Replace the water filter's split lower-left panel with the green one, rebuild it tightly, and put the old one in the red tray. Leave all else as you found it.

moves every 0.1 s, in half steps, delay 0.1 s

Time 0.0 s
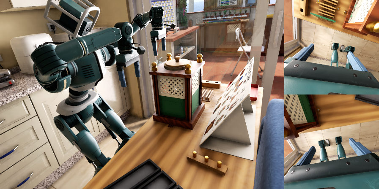C525 R482570441500600500452500412110e425527391 L521562521500600500453499412110e496520590

hold
R500496500 L500496500
R500486500e500486500 L500486500e500486500
R500472500e500472500 L500472500e500472500
R500460500e500460500 L500460500e500460500
R500450500e500454502 L500450500e500456498
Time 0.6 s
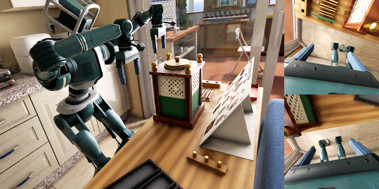C525 R482566441500600500452500412110e425524391 L521558521500600500453499412110e496517590

R500450500e500454502 L500450500e500456498
R500456500e500458500 L500456500e500458500
R500456500e500458500 L500456500e500456500
R500456500e500458500 L500456500e500456500
R500456500e500456500 L500456500e500456500
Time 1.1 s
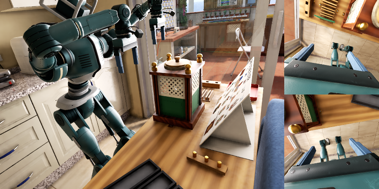C525 R482552441500600500452500412110e425510392 L521544521500600500453499412110e496503590

R500460500e500458500 L500460500e500458500
R500460500e500458500 L500460500e500458500
R500460500e500458500 L500460500e500458500
R500460500e500458500 L500458500e500458500
R500458500e500458500 L500458500e500458500
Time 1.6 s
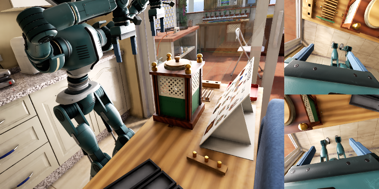C525 R482542441500600500452500412110e425501392 L521534521500600500453499412110e496494590

R500460500e500460500 L500460500e500460500
R500466500e500462498 L500466500e500462502
R500480500e502472498 L500480500e500470502
hold
L500500500
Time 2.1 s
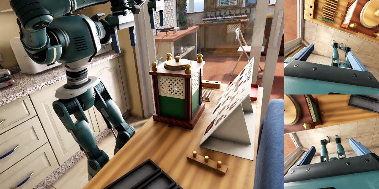C525 R482534441500600500452500412110e425491391 L521526521500600500453500412110e496484590

hold
hold
hold
B501501500
B503505499
B506512497
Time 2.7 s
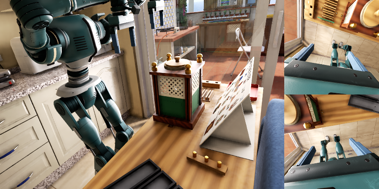C525 R482534441500600500452500412110e425491391 L521526521500600500453500412110e496484590

B509520495
B512527494
B515531493
B517534493
B517534493
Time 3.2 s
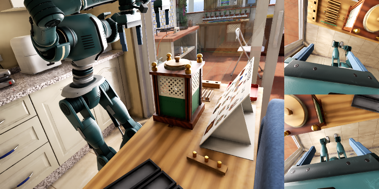C525 R492534448501600500450500413110e436491400 L532526526500600500452500413110e511484597

B516533493
B514530493
B512526494
B510520495
B507513497
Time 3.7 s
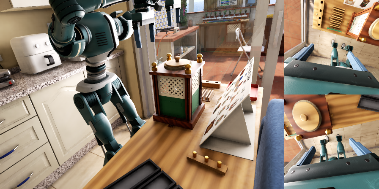C525 R505534456500600500448500414110e447491409 L548526534499600500449499414110e527484604

hold
hold
hold
hold
hold
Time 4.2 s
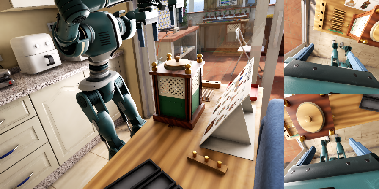C525 R506534456500600500448500415110e448491410 L549526534500600500449499414110e528484605

R500492500500504500500
R500484500500510500500
R510482500500520500500
R521488502500528500460
R536506505500532500460
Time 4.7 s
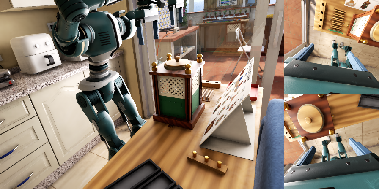C525 R508532457500600500439500421110e449489411 L549526534500600500449500414110e528484605

R546522505500534500460
R550530506500534500460
R550532506500534500460
R550532506500534500465
R550532506500534500500
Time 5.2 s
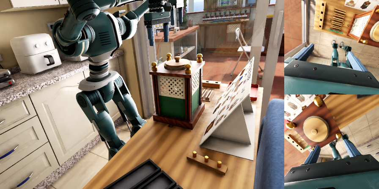C525 R520538458500600500418500443068e458491417 L550526534500600500449500414110e528484605

R552532505500534500500
R550530506500534498500
R548530506500532498500
R546528505500530498500
R535522503500522500500
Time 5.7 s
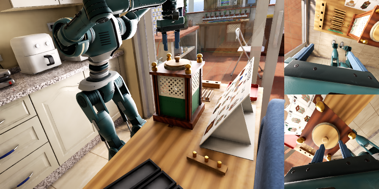C525 R533546460500600500405500470046e467495425 L550526534500600500449500414110e528484605

R523512503500514500500e512502516
R511504502e504498507
R502500500500502498500e500498500
R500500500e498498498
hold
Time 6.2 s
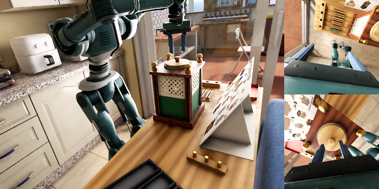C525 R537548460500600500402500479046e469495427 L550526534500600500449499414110e528484605

hold
R498510500500500500494
R498522500
R498538500
R498546502502500502500
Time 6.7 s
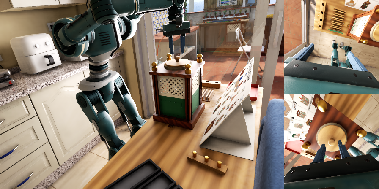C525 R537550461500600500402500479040e469496427 L550526534500600500449499414110e528484605

R498542500
R500530500
R500516500
hold
hold
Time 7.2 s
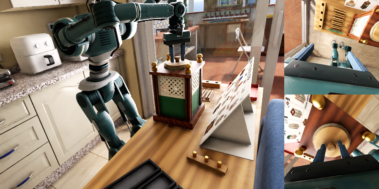C525 R537559461500600501402500480040e470501426 L550526534500600500449499414110e528484605

R500498500500500500460
hold
hold
hold
hold
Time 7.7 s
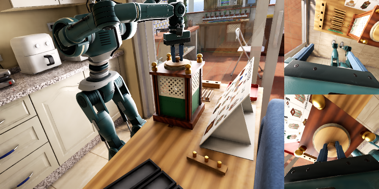C525 R537559461500600501402500480025e470501426 L550526534500600500449499414110e528484605

hold
R500484500
R498462498
R488438484
R476428464
